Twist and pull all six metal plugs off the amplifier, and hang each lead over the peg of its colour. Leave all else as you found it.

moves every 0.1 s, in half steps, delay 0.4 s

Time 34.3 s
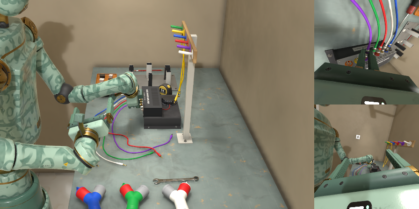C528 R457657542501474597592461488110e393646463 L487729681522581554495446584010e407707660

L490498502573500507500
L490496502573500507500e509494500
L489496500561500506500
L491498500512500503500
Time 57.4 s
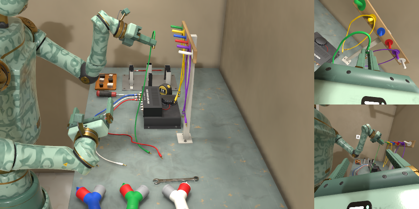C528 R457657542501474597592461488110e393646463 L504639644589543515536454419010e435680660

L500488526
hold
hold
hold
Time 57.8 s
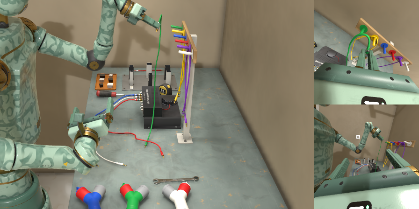C528 R457657542501474597592461488110e393646463 L507629665586551502523464410010e439670670

hold
hold
hold
hold
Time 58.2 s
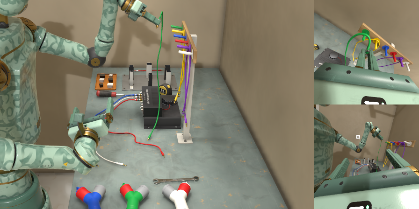C528 R457657542501474597592461489110e393646463 L507627668586551501522465409010e440668672

hold
hold
hold
hold
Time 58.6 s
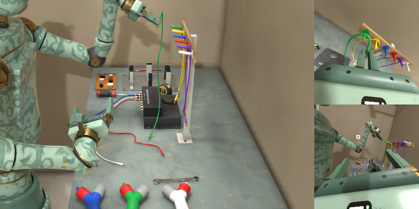C528 R457657542501474597592461489110e393646463 L507627668586551501522465409010e440669672

hold
L516494497
L534490494503500501500
L550490496
L560492498
L562496502
L556500504506502498500
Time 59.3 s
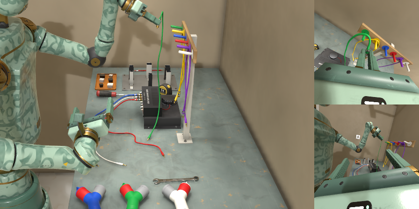C528 R457657542501474597592461489110e393646463 L508627668586551501522465409010e440668673

L536508502517504504500
L513518501527508508500e502494499
L502526499530508509500
L499534498527508508500
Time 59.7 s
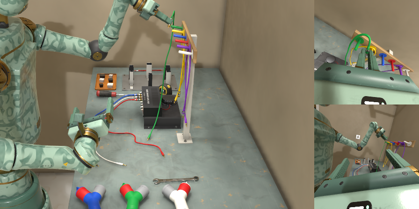C528 R457657542501474597592461488110e393646463 L520626667585553501522466409010e442661676

L498546501519508505500
L497558499512508502500
L497566493503510497500
L494570481493512494500
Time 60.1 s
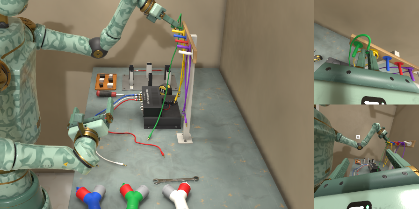C528 R457657542501474597592461489110e393646463 L525630667583556506519483403010e442659676

L492572466483516492500
L493572453476520491500e459570505
L494576446476520489500e454574498
L492582442476518489500e448572496
